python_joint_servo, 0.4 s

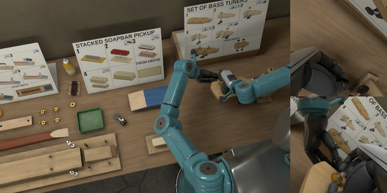R joints 92 16 -101 114 40 -92 105, 461 -16 153, 12 -1 -99, 99 -6 12, 17, tips 20 23 106, 17 68 108, 6 43 73. L joints 55 15 -44 68 85 -84 112, 507 -15 132, -23 -97 -11, 0 -11 99, 0, tips 16 -39 124, 24 -54 125, 7 -54 125. Torso joints 357. Base. Camera 51 449 1273, 35 -8 -93, -22 -98 0
right.servo_j([1.598, 0.283, -1.756, 1.995, 0.692, -1.610, 1.834])
right.gripper.move(0.017)
right.move_thumb(0.020, 0.023, 0.106)
right.move_index(0.017, 0.068, 0.108)
right.move_middle(0.006, 0.043, 0.073)
left.servo_j([0.961, 0.259, -0.771, 1.192, 1.492, -1.467, 1.950])
left.gripper.move(0.000)
left.move_thumb(0.016, -0.039, 0.124)
left.move_index(0.024, -0.054, 0.125)
left.move_middle(0.007, -0.054, 0.125)
torso.move(0.357)
base.move(0.000, 0.000, 0.000)

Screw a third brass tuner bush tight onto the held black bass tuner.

right.servo_j([1.683, 0.549, -1.853, 2.023, 0.772, -0.850, 1.123])
right.move_thumb(0.019, 0.023, 0.106)
right.move_middle(0.006, 0.043, 0.074)
left.servo_j([0.961, 0.259, -0.771, 1.188, 1.493, -1.467, 1.946])
left.move_thumb(0.018, -0.054, 0.118)
left.move_index(0.022, -0.047, 0.122)
left.move_middle(0.006, -0.046, 0.121)
